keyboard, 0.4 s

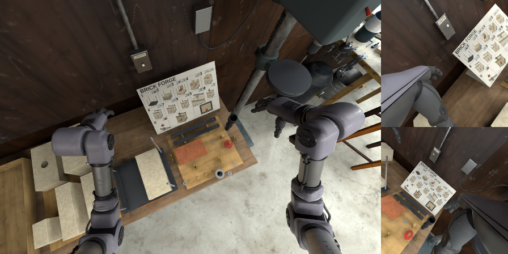R 269 542 234, 0 100 0, -50 0 86, 96, tips 15 -12 123, 26 105 124, 5 106 125, -16 106 122, -40 102 103. L -319 612 221, -5 100 -3, 16 -2 -99, 96, tips 15 30 112, 28 -123 112, 5 -124 114, -18 -124 110, -43 -118 90. Base. Head 0 68. Camera 934, 0 93 37, 100 0 0

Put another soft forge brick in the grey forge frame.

B 40 -40 9.7
